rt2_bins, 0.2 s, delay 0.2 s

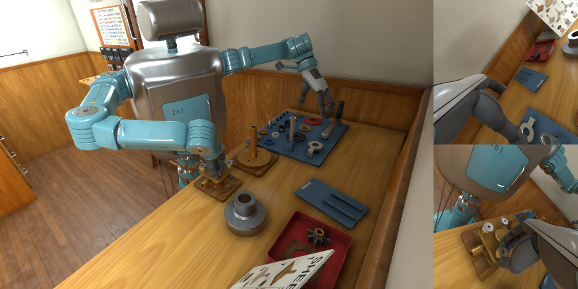R 438 -24 935, 1 0 -100, -71 71 -1, 14, tips 9 30 123, 24 59 125, 6 59 124. L 445 357 1051, 0 0 -100, -100 0 0, 96, tips 15 12 123, 24 -106 124, 6 -106 125. Base. Camera 958 -231 1397, -78 33 -54, 44 89 -9

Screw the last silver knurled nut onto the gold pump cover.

0 128 128 128 129 128 89 255 130 129 128 128 128 128 128 128 128 128 128 128 128 128 128 0 128 128 128 128 128 128 128 128 128 128 128 128
